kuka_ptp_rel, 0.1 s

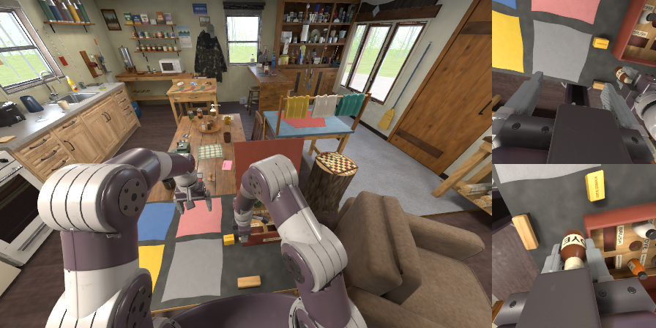R joints -23 35 12 112 1 21 -68, 393 -47 181, -1 1 -100, 100 0 -1, 37. L joints -9 17 6 104 0 53 9, 433 132 357, 0 0 -100, 0 -100 0, 94. Torso joints 807. Base. Camera 27 -10 894, 77 -10 -63, -13 -99 0

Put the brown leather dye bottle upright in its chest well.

R: PTP_REL {A1 2.13, A2 1.38, A3 -0.67, A4 -2.33, A5 -0.01, A6 1.62, A7 -2.12}
R: GRIP(33.5)
